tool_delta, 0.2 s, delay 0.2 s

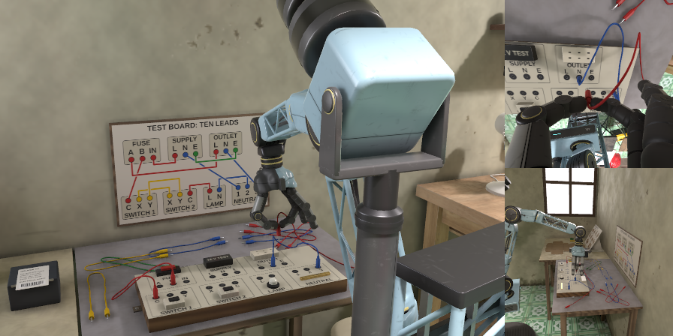R 74 542 1303, 11 99 -6, 93 -8 36, 4, tips 0 -15 158, 30 94 177, 0 12 161, -30 94 177. Camera 1519, 0 27 96, 100 0 0

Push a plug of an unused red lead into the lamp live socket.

R451435507503504500496t500514491m500478484r500500500
